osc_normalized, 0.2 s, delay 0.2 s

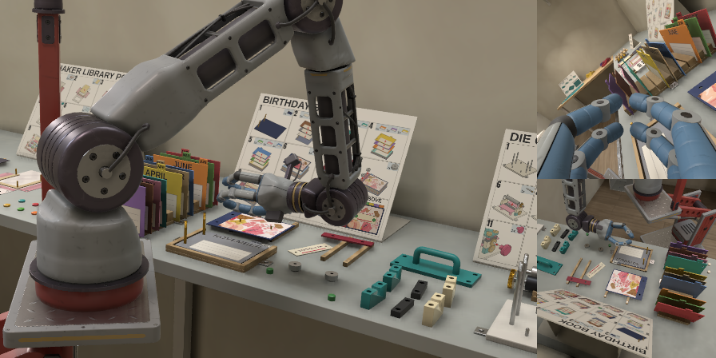R 544 336 131, -73 66 -15, 60 52 -61, 6, tips 18 -12 146, 18 11 146, -18 11 146, -18 -12 146. Base. Camera 326 -1056 557, 20 94 -27, 98 -19 6

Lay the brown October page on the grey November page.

[-0.211, 0.123, -0.046, 0.296, -0.183, 0.045, 0.90, 0.000, 0.000, 0.000, 0.000, 0.000, 0.000, 0.000, 0.000, 0.000, 0.000, 0.000, 0.000, 0.000, 0.000, 0.000]
